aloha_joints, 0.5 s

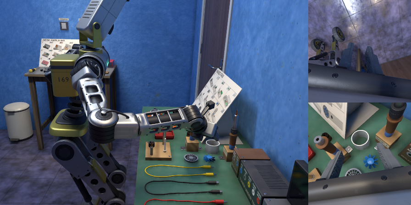R joints 38 68 -41 94 -74 51 -46, 517 -298 108, 48 60 -64, 78 -62 0, 72. L joints -63 9 103 113 -109 115 75, -118 534 113, 0 0 -100, 65 76 0, 27. Torso joints 378. Base. Camera 217 -1203 570, 9 94 -33, 100 -9 2
[-1.105, 0.154, 1.799, 1.979, -1.903, 2.008, 1.304, 0.24, 0.664, 1.191, -0.713, 1.642, -1.283, 0.884, -0.798, 0.65, 0.378, 0.000, 0.000, 0.000]

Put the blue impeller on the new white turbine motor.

[-1.105, 0.154, 1.799, 1.979, -1.903, 2.008, 1.304, 0.24, 0.564, 1.135, -0.728, 1.524, -1.274, 0.783, -0.915, 0.65, 0.378, 0.000, 0.000, 0.000]
